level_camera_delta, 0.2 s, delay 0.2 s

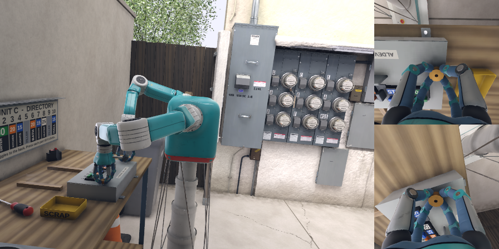R -297 437 1269, -2 100 0, 36 1 -93, 20, tips 0 -18 123, 16 0 123, 0 16 122, -18 0 122. L -314 434 972, 1 100 1, 68 0 -73, 21, tips 0 17 122, 17 0 122, 0 -17 122, -17 0 122. Base. Camera 521, 1 17 99, 100 -9 0

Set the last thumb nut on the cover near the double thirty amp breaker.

R500501499500501500504t500497500i503500500m500503500r497500501 L502500500500499500504t500503500i502500500m500497500r497500500
